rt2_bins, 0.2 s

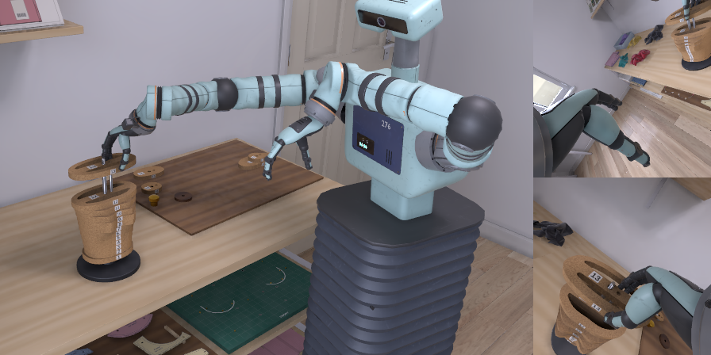R 666 -275 1048, 24 6 -97, 29 -96 2, 43, tips 13 12 104, 19 68 105, 4 68 104. L 431 119 1156, 0 0 -100, -100 0 0, 81, tips 13 10 103, 18 -89 104, 3 -90 105. Base. Camera 1071 1061 1668, -48 -77 -42, -86 50 6

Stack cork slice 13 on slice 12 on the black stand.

0 127 128 111 128 129 128 166 128 128 128 128 128 128 128 128 128 128 128 128 128 128 128 0 128 128 128 128 128 128 128 128 128 128 128 128
